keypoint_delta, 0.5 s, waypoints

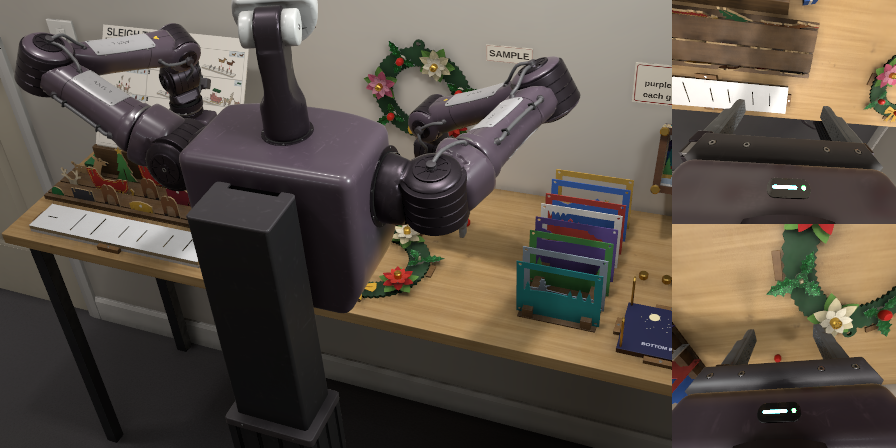R 96 1180 1514, 3 100 8, -91 0 42, 83. L -411 1033 1632, 0 100 0, 92 0 -40, 110. Base. Camera 1242, -7 60 80, 99 11 0

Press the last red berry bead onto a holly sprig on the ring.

R563524585428502486556502479 L500500501500501501500500501 B500500500
